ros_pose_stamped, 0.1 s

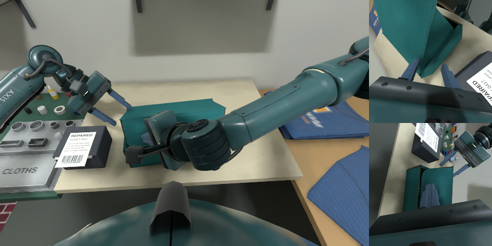R 378 71 147, 56 56 -61, 54 32 78, 0. L 493 167 121, -4 -61 -79, -45 72 -53, 56. Base. Head -3 48. Camera 107 -4 496, 67 -4 -74, -5 -100 0
right_pose: {position: {x: 0.3784, y: 0.0711, z: 0.1473}, orientation: {x: 0.408, y: 0.800, z: 0.418, w: 0.138}}
right_gripper: {position: 0.0000}
left_pose: {position: {x: 0.4927, y: 0.1669, z: 0.1210}, orientation: {x: 0.214, y: -0.922, z: 0.307, w: 0.095}}
left_gripper: {position: 0.0564}
base: {forward: 0.0000, left: 0.0000, turn_left: 0.000}
head: {pan: -0.053, tilt: 0.838}

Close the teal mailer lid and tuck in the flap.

right_pose: {position: {x: 0.3817, y: 0.0717, z: 0.1462}, orientation: {x: 0.409, y: 0.799, z: 0.417, w: 0.140}}
right_gripper: {position: 0.0044}
left_pose: {position: {x: 0.4924, y: 0.1667, z: 0.1201}, orientation: {x: 0.213, y: -0.923, z: 0.306, w: 0.096}}
left_gripper: {position: 0.0561}
